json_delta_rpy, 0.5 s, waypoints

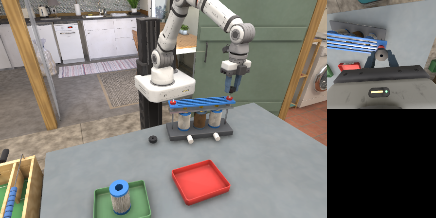R 614 46 211, 0 -1 -100, 9 100 -1, 34. Camera 1187 -577 583, -76 40 -51, 46 89 0

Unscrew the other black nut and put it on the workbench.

{"arm": {"position": {"x": 3.3, "y": 72.4, "z": 21.2}, "rotation": {"roll": 0.0, "pitch": -0.2, "yaw": -34.6}, "grip": 0.00}}
